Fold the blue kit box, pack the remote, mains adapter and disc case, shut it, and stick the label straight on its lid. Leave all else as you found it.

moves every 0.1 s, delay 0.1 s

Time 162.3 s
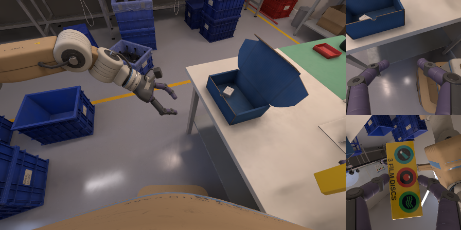C556 R593582266402515515480461410047t500468646i500532646e639536209 L499600324574567500500500400049t500533646i500467647e399544296 E500556

R455492543517479500500
R455493544520481496500
R455493545522483493500
R456492544524485490500
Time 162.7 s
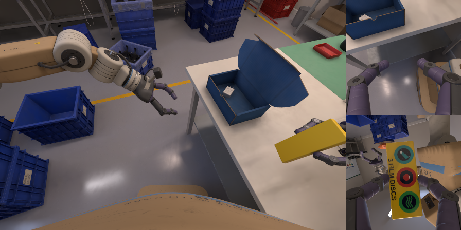C556 R575580284402518490508487401047t500468646i500532646e641538234 L499600324574567500500500400049t500533646i500467647e399544295 E500556

R457492544525487488500
R457492545526488486500
R459493544525490484500e480479553
R460495545525491482500
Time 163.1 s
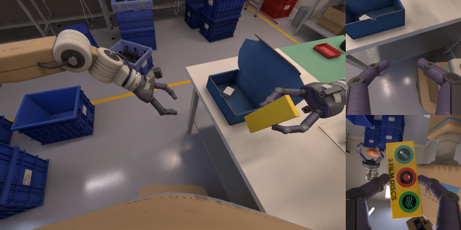C556 R557578302411541481528518406047t500468646i500532646e635533257 L499600324574567500500500400049t500533646i500467647e399544295 E500556

R465498545524493480500
R469502546523495477500
R477508546520498474500
R486515544516501473500
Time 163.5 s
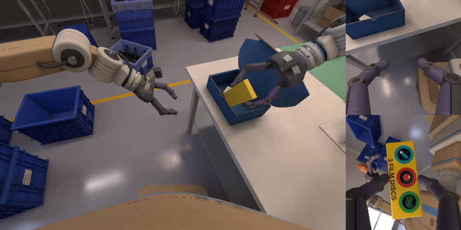C556 R546580321430571491544533417047t500468646i500532646e622521276 L499600323574567500500500400049t500533646i500467647e399544295 E500556

R497521541512505471500
R506525537509507470500
R514527532506510469500
R519527526504512469500
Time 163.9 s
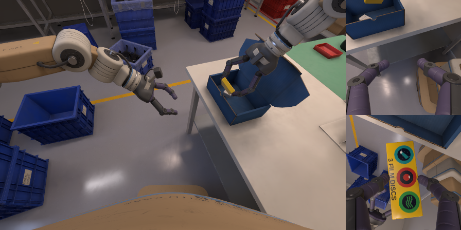C556 R550593339470595506549521415047t500468646i500532646e604513288 L499600323574567500500500400049t500533646i500467647e400544295 E500556

R523525520503513470500
R525524515503513470500
R526521509503513470500
R524517504503514470500
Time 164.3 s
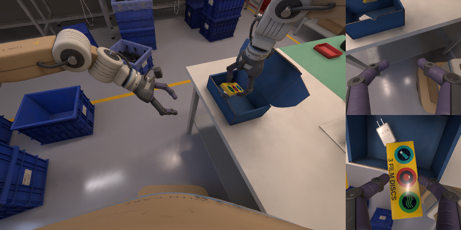C556 R560602344507599510540506408047t500468646i500532646e584513296 L499600323574567500500500400049t500533646i500467647e400544295 E500556

R522512499504514470500
R518507496504512472500
R511502496503508481500
hold
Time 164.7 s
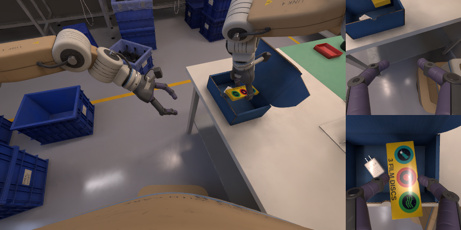C557 R568605344544589510524499403047t500468646i500532646e566518299 L499600323574567500500500400049t500533646i500467647e400544295 E500556

hold
R502499498
R502500498e497500500
R507506499
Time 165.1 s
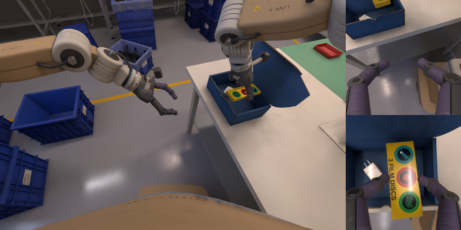C556 R568606344544589510524499403047t500468646i500532646e565518299 L499600323574567500500500400049t500533646i500467647e400544295 E500556

R512514500
R511524500501500500500
R505531499
R502534499
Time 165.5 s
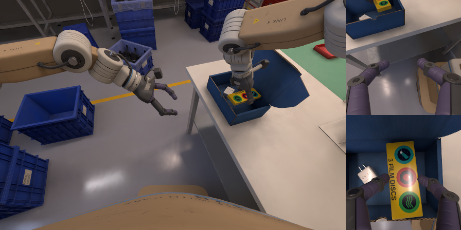C556 R572616345544589510524499403047t500468646i500532646e566524300 L499600323574567500500500400049t500533646i500467647e400544295 E500556

R501533498
R501527498
R501520498
R500513499
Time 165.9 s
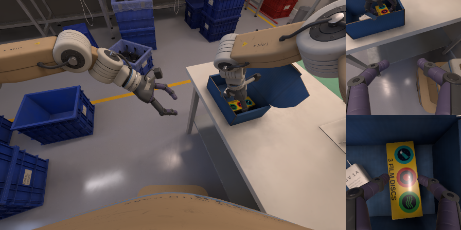C556 R572629345545589510524499403047t500468646i500532646e565534301 L499600323574567500500500400049t500533646i500467647e400544295 E500556

R500508498t500511497i500485497
Rt500504499i500495499
Rt500499500i500501500
Rt500497500i500503500
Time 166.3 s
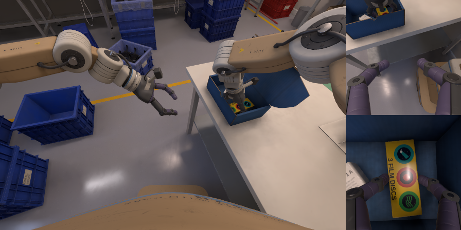C556 R572630345545589511524500403051t500466646i500534646e564535301 L499600323574567500500500400049t500533646i500467647e400544295 E500556

Rt500496500i500504500
hold
Rt500497500i500503500
Ri500503500
Rt500498500
hold
Ri500502500
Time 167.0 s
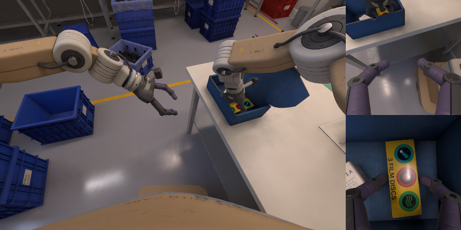C556 R572630345544589511524499403058t500462645i500537646e564535301 L499600323574567500500500400049t500533646i500467647e400544295 E500556

R501493499
R501485499
R500472499i500500501
R500461497
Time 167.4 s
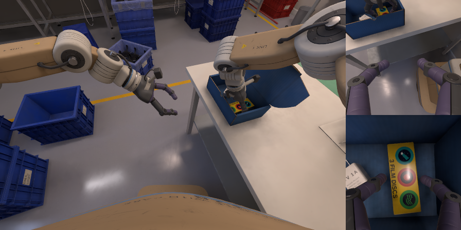C557 R572624345544589511524500403060t500462646i500538646e565531301 L499600323574567500500500400049t500533646i500467647e400544295 E500556

R494453496
R488450494i500499500
R482453492e485471493
R480460492e479472491
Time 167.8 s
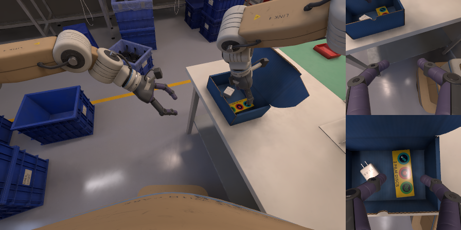C556 R567605343544589511524500403059t500462646i500538647e565517299 L499600323574567500500500400049t500533646i500467647e400544295 E500556

R487476494e483484494
R495490497
hold
hold
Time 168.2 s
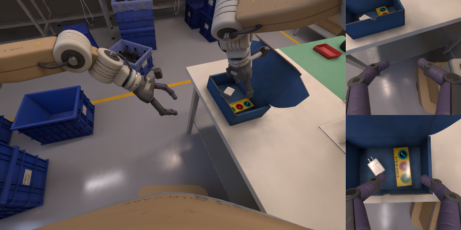C556 R564599342544589511524500403059t500462646i500538647e561512297 L499600323574567500500500400049t500533646i500467647e400544295 E500556

hold
hold
R501499498
R503500498
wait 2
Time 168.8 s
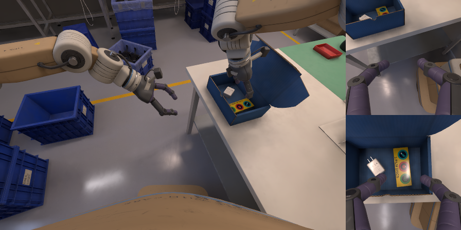C556 R564600342545589511524500403059t500462646i500538647e562512297 L499600323574567500500500400049t500533646i500467647e400544295 E500556

hold
R499481498e493487494
R497463498499500500500e489477489
R497454498e488475487
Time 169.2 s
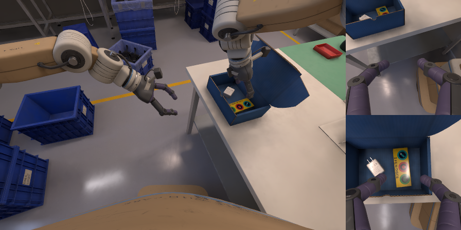C557 R564595342544589511524500403059t500462646i500538647e560506294 L499600323574567500500500400049t500533646i500467647e400544295 E500556

R499460499e489480488
R501474499e492488492
Re494496497
hold
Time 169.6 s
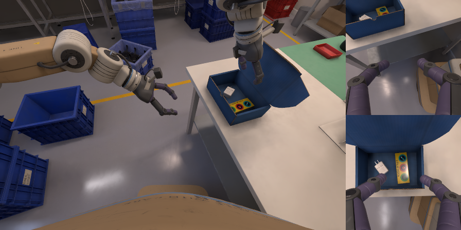C556 R563581342544589510524499403059t500462646i500538647e558500291 L499600323574567500500500400049t500533646i500467647e400544295 E500556

hold
hold
hold
hold
B502503497
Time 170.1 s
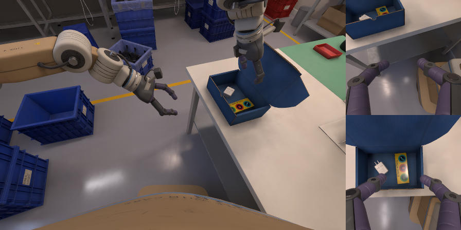C556 R563582342545589510524499403059t500462646i500538647e558500291 L499600323574567500500500400049t500533646i500467647e400544295 E500556

B505507494
B508511491
B511514487
B514518484
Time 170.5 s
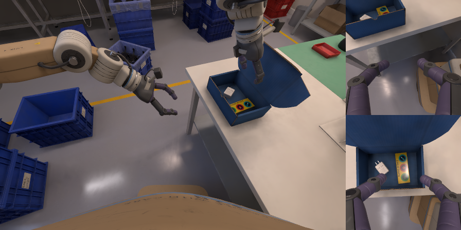C556 R563582342544589510524499403059t500462646i500538647e557500291 L499600324574567500500500400049t500533646i500467647e400544295 E500556

B516522481
B519525478
B522528475
B524531472
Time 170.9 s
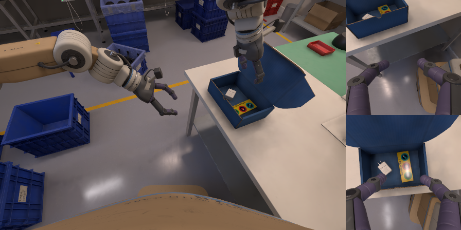C556 R563582342544589510524499403059t500462646i500538647e558500291 L499600324574567500500500400049t500533646i500467647e400544295 E500556

B526534469
B529538466
B531540465
B534544461
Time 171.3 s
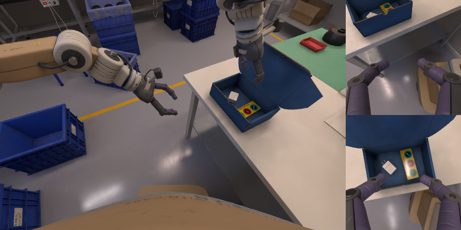C556 R563582343544589510524499403059t500462646i500538647e559500290 L499600324574567500500500400049t500533646i500467647e401544292 E500556

B535545460
B537547458
B540550455
B542552453
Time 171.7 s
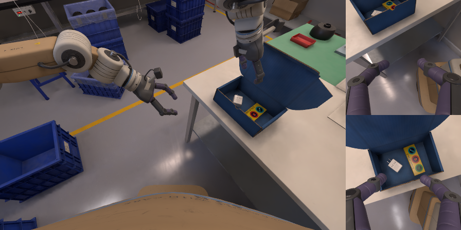C556 R563582342544589510524499403059t500462646i500538647e558500291 L499600324574567500500500400049t500533646i500467647e400544295 E500556

B543554451
B544556450
B546557449
B548559447
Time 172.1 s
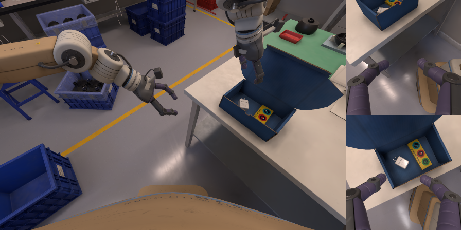C556 R563581343544589510524499403059t500462646i500538647e558500291 L499600324574567500500500400049t500533646i500467647e400544296 E500556

B547558447
B548560445
B548560446
B549561445
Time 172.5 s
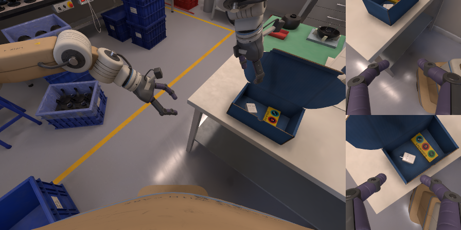C556 R563582342544589510524499403059t500462646i500538647e560500290 L499600323574567500500500400049t500533646i500467647e402544291 E500556

B549561445
B548560446
B548559446
B548559446
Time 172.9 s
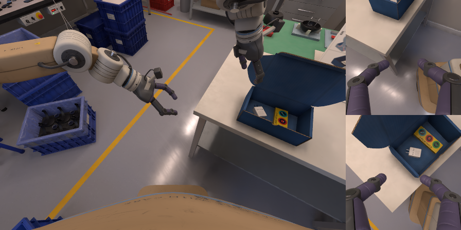C556 R563581342545589510524499403059t500462646i500538647e560500290 L499600323574567500500500400049t500533646i500467647e402544291 E500556

B548560446
B547558448
B546557448
B544555450
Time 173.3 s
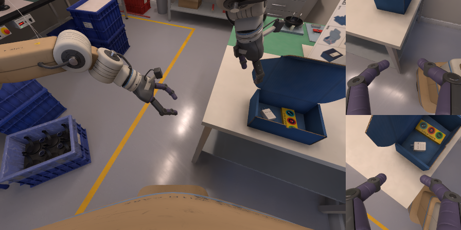C557 R563582342545589510524498403059t500462646i500538647e558500291 L500600323574567500500500400049t500533646i500467647e401544295 E500556

B543554451
B542552453
B541551454
B538548457
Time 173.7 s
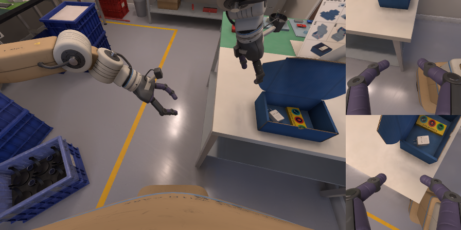C556 R563582342545589510524499403059t500462646i500538647e558500291 L499600323574567500500500400049t500533646i500467647e400544295 E500556

B536546459
B534544461
B532542463
B530538465
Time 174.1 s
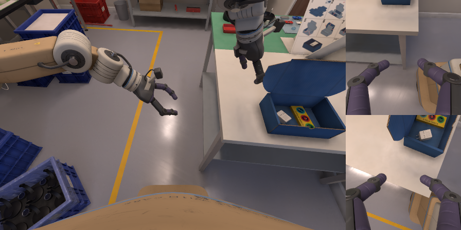C557 R563581342545589510524499403059t500462646i500538647e558500290 L500600323574567500500500400049t500533646i500467647e400544295 E500556

B528536467
B525532472
B522529474
B521527476
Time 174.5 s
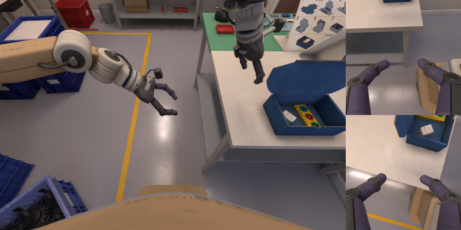C557 R563582342545589510524499403059t500462646i500538647e559500290 L500600323574567500500500400049t500533646i500467647e401544293 E500556

B517523480
B514519483
B512516486
B509512490
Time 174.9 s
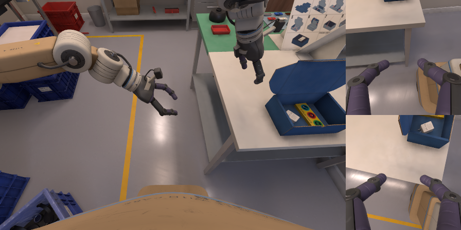C556 R563581342545589510524499403059t500462646i500538647e559500290 L500600323574567500500500400049t500533646i500467647e401544294 E500556

B506509493
B504505496
hold
B502501499
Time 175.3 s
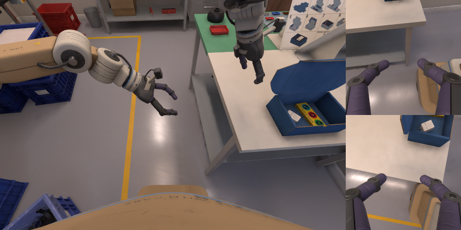C557 R563581342545589510524499403059t500462646i500538647e558500290 L500600323574567500500500400049t500533646i500467647e400544295 E500556

B505502498
B508503497
B510504496
B513506495
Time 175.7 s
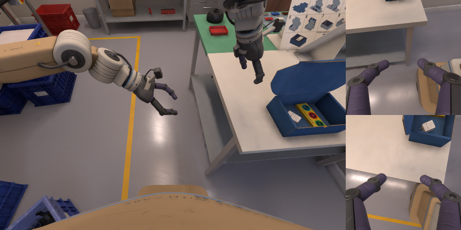C556 R563582342544589510524498403059t500462646i500538647e558500291 L499600323574567500500500400049t500533646i500467647e400544295 E500556

B516507494
B519508493
B522509492
B524510491
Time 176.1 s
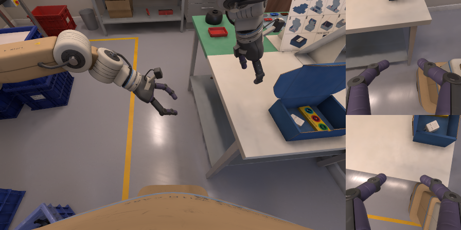C556 R563582342544589510524499403059t500462646i500538647e558500290 L499600324574567500500500400049t500533646i500467647e400544294 E500556

B527512490
B529513490
B532514489
B534514488
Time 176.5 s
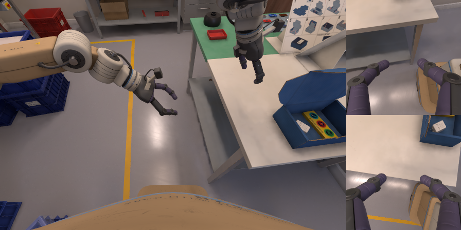C556 R563582342544589510524499403059t500462646i500538647e558500291 L499600323574567500500500400049t500533646i500467647e400544295 E500556

B536515487
B538516486
B539516486
B540517485
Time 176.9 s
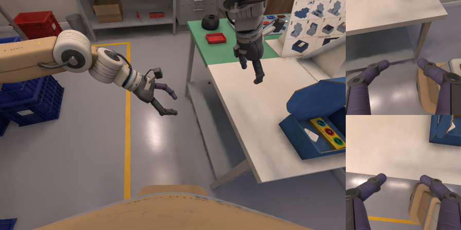C556 R563582342545589510524499403059t500462646i500538647e558500291 L499600323574567500500500400049t500533646i500467647e400544295 E500556

B541518485
B544518484
B544518484
B546519484
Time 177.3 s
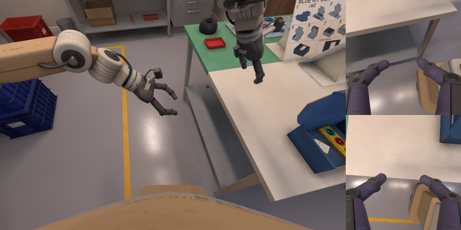C556 R563582342544589510524499403059t500462646i500538647e558500289 L499600323574567500500500400049t500533646i500467647e401544292 E500556

B546519483
B547520483
B548520483
B548520483
